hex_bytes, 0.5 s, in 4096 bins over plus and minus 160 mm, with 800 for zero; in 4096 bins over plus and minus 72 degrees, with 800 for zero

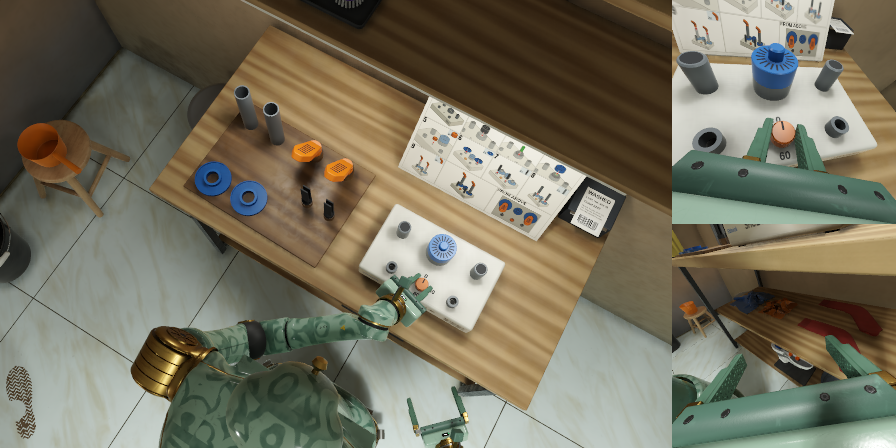R 253 1563 16, -20 37 90, 97 -5 24, 110. L 211 1382 281, 62 58 53, 65 0 -76, 31. Base. Camera 2266, 0 95 30, 100 0 0

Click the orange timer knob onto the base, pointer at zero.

8008008008008008000008657FE7B6800800800CFD800800800
